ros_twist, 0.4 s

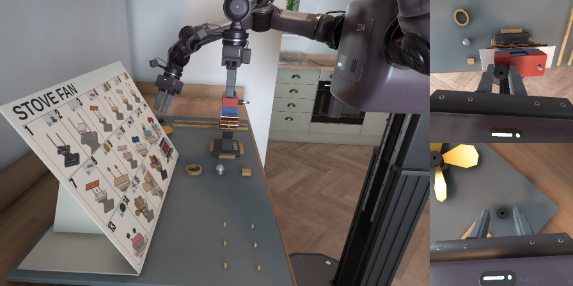R 707 -214 70, 30 30 -90, 70 -71 0, 40. L 459 32 207, 1 0 -100, -14 -99 0, 25. Base. Camera 499 789 381, 0 -91 -40, -100 -2 5

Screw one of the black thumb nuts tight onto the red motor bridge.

right_twist: {linear: {x: 0.000, y: 0.000, z: 0.000}, angular: {x: 0.00, y: 0.00, z: 0.00}}
right_gripper: {position: 0.040}
left_twist: {linear: {x: -0.002, y: -0.003, z: 0.000}, angular: {x: 0.00, y: 0.00, z: -2.17}}
left_gripper: {position: 0.000}
cmd_vel: {linear: {x: 0.000, y: 0.000}, angular: {z: 0.000}}
